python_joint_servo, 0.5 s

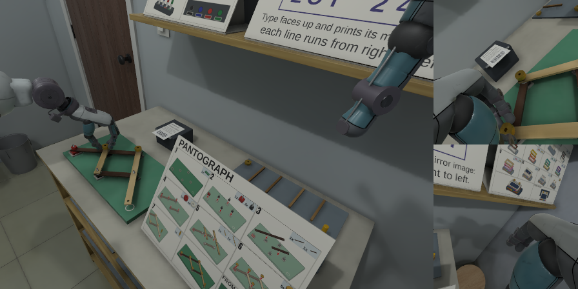R joints 149 38 -81 117 -92 115 -78, 590 -99 522, 0 -1 -100, 87 -50 0, 119, tips 21 -14 152, 30 130 154, 6 130 155. L joints 121 119 -108 114 85 -40 -6, 413 690 69, 0 1 -100, -100 1 0, 17, tips 22 -37 153, 34 -74 154, 9 -75 154. Torso joints 436. Base. Camera 334 -136 609, 48 66 -58, 83 -56 6
right.servo_j([2.595, 0.667, -1.418, 2.038, -1.600, 2.006, -1.361])
right.gripper.move(0.119)
right.move_thumb(0.021, -0.014, 0.152)
right.move_index(0.030, 0.130, 0.154)
right.move_middle(0.006, 0.130, 0.155)
left.servo_j([2.116, 2.080, -1.886, 1.994, 1.489, -0.703, -0.112])
left.gripper.move(0.017)
left.move_thumb(0.022, -0.037, 0.153)
left.move_index(0.034, -0.074, 0.154)
left.move_middle(0.009, -0.075, 0.154)
torso.move(0.436)
base.move(0.000, 0.000, 0.000)

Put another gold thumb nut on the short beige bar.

right.servo_j([2.597, 0.665, -1.417, 2.034, -1.599, 2.008, -1.363])
left.servo_j([2.237, 1.979, -1.942, 1.764, 2.040, -1.024, -1.109])
left.gripper.move(0.002)
left.move_thumb(0.021, -0.044, 0.151)
left.move_index(0.033, -0.071, 0.153)
left.move_middle(0.009, -0.070, 0.152)
torso.move(0.434)
